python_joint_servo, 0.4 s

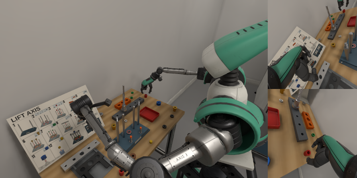R joints 45 64 -39 90 81 -54 -21, 560 -348 810, 0 -2 -100, 84 54 -1, 27, tips 15 18 124, 15 76 125, 6 44 74, -10 40 66, -21 39 60. L joints 75 56 -50 84 89 -73 -24, 601 277 964, 0 -1 -100, -71 71 -1, 27, tips 16 -18 106, 16 -76 107, 6 -44 74, -10 -41 66, -21 -39 60. Torso joints 212. Base. Camera 160 678 1498, 39 -77 -51, -89 -46 1
right.servo_j([0.779, 1.123, -0.684, 1.569, 1.414, -0.947, -0.370])
right.gripper.move(0.027)
right.move_thumb(0.015, 0.018, 0.124)
right.move_index(0.015, 0.076, 0.125)
right.move_middle(0.006, 0.044, 0.074)
right.move_ring(-0.010, 0.040, 0.066)
right.move_little(-0.021, 0.039, 0.060)
left.servo_j([1.315, 0.973, -0.880, 1.463, 1.557, -1.273, -0.419])
left.gripper.move(0.027)
left.move_thumb(0.016, -0.018, 0.106)
left.move_index(0.016, -0.076, 0.107)
left.move_middle(0.006, -0.044, 0.074)
left.move_ring(-0.010, -0.041, 0.066)
left.move_little(-0.021, -0.039, 0.060)
torso.move(0.212)
base.move(0.000, 0.000, 0.000)

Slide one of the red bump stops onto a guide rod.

right.servo_j([0.754, 1.094, -0.696, 1.535, 1.405, -0.910, -0.405])
right.gripper.move(0.005)
right.move_thumb(0.015, 0.034, 0.124)
right.move_index(0.015, 0.060, 0.125)
right.move_ring(-0.010, 0.040, 0.065)
left.gripper.move(0.028)
left.move_thumb(0.016, -0.017, 0.106)
left.move_index(0.016, -0.077, 0.108)
left.move_ring(-0.010, -0.041, 0.065)
